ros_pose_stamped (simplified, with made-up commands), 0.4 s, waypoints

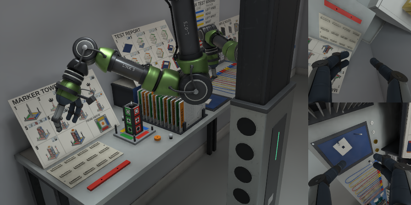R 343 -378 144, 41 -18 -90, 87 -23 44, 64, tips 0 -41 146, 12 40 147, -12 40 147. L 329 467 262, 29 11 -95, -35 94 0, 49, tips 0 34 145, 12 -33 147, -12 -33 147. Base. Camera -462 914 715, 61 -67 -43, -76 -65 -6
right_pose: {position: {x: 0.3427, y: -0.3778, z: 0.1436}, orientation: {x: 0.775, y: 0.589, z: 0.111, w: 0.200}}
right_gripper: {position: 0.0642}
right_thumb: {thumb_x: 0.0000, thumb_y: -0.0412, thumb_z: 0.1457}
right_index: {index_x: 0.0115, index_y: 0.0404, index_z: 0.1466}
right_middle: {middle_x: -0.0115, middle_y: 0.0398, middle_z: 0.1466}
left_pose: {position: {x: 0.3291, y: 0.4673, z: 0.2625}, orientation: {x: -0.176, y: 0.972, z: 0.028, w: 0.156}}
left_gripper: {position: 0.0492}
left_thumb: {thumb_x: 0.0000, thumb_y: 0.0337, thumb_z: 0.1454}
left_index: {index_x: 0.0115, index_y: -0.0327, index_z: 0.1468}
left_middle: {middle_x: -0.0115, middle_y: -0.0326, middle_z: 0.1470}
base: {forward: 0.0000, left: 0.0000, turn_left: 0.000}

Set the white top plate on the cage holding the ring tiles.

right_pose: {position: {x: 0.3464, y: -0.3829, z: 0.1269}, orientation: {x: 0.939, y: 0.274, z: 0.153, w: 0.141}}
right_gripper: {position: 0.0647}
right_thumb: {thumb_x: 0.0000, thumb_y: -0.0414, thumb_z: 0.1457}
right_index: {index_x: 0.0115, index_y: 0.0407, index_z: 0.1466}
right_middle: {middle_x: -0.0115, middle_y: 0.0402, middle_z: 0.1467}
left_pose: {position: {x: 0.3294, y: 0.4670, z: 0.2625}, orientation: {x: -0.176, y: 0.972, z: 0.028, w: 0.155}}
left_thumb: {thumb_x: 0.0000, thumb_y: 0.0339, thumb_z: 0.1454}
left_index: {index_x: 0.0115, index_y: -0.0326, index_z: 0.1469}
left_middle: {middle_x: -0.0115, middle_y: -0.0329, middle_z: 0.1470}
base: {forward: -0.0001, left: 0.0001, turn_left: 0.000}
